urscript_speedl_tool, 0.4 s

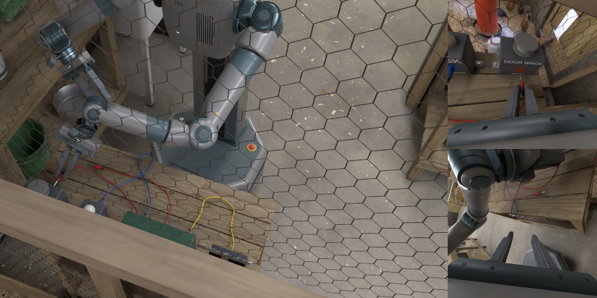R -369 1263 1109, 56 71 -44, -72 68 18, 50. L -475 1339 855, -48 76 -43, -87 -37 32, 13. Base. Camera 1388, 3 81 59, 100 -4 0

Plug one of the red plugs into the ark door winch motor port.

speedl(in_tool([0.000, 0.000, 0.000, 0.00, 0.00, 0.00]), a=5) # right
rq_move(156) # right
speedl(in_tool([0.036, 0.001, 0.024, 0.00, 0.00, 0.00]), a=5) # left
rq_move(255) # left
set_base([0.000, 0.000, 0.000])
